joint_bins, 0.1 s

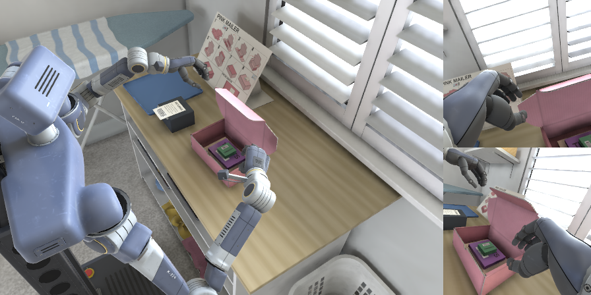R joints 52 51 -58 95 93 -59 -17, 534 -100 923, 10 63 -77, 68 52 52, 26, tips 15 26 124, 21 67 125, 4 67 125, -12 68 122, -27 69 109. L joints 64 69 -58 110 55 -61 46, 567 229 1018, 46 -39 -80, -88 -14 -45, 26, tips 15 -26 124, 21 -67 125, 4 -68 125, -13 -68 122, -27 -69 110. Torso joints 444. Base. Camera 86 -719 1773, 35 60 -72, 86 -52 -1

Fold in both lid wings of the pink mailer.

129 135 130 128 124 126 148 70 128 128 128 128 128 128 128 128 128 128 128 128 128 128 128 126 132 131 116 143 125 121 69 128 128 128 128 128 128 128 128 128 128 128 128 128 128 128 128 128 128 128
